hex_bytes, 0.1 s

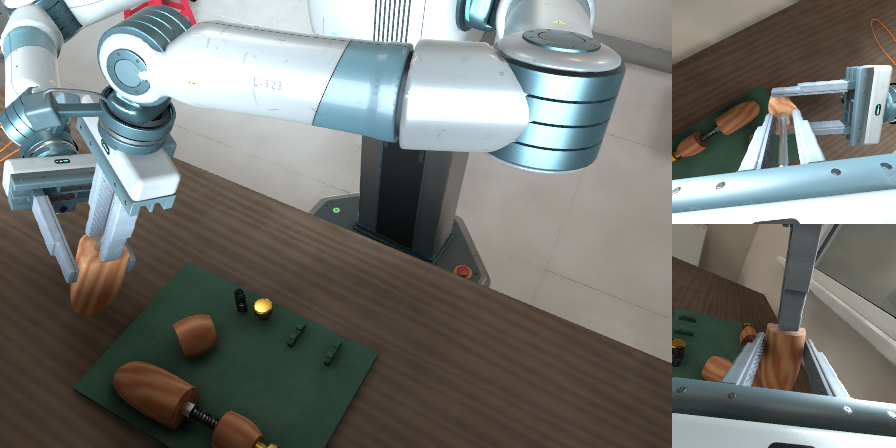R -282 561 439, 51 19 -84, -75 -38 -54, 57. L -266 521 446, -41 91 -4, -57 -22 80, 27. Base. Camera 748, 0 74 67, 100 -1 0

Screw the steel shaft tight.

800800800800800800A227FC7FE77A800800800C9B800800800
